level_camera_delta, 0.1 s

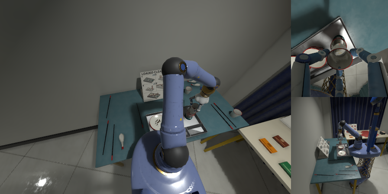R 396 640 418, 2 100 1, 68 -1 -73, 57, tips 0 -36 146, 32 18 146, -32 18 146. Base. Camera 1601, 0 78 63, 100 0 0

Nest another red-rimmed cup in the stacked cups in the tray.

R499519504499500499485t500512497i484491495m516491495 B500500500
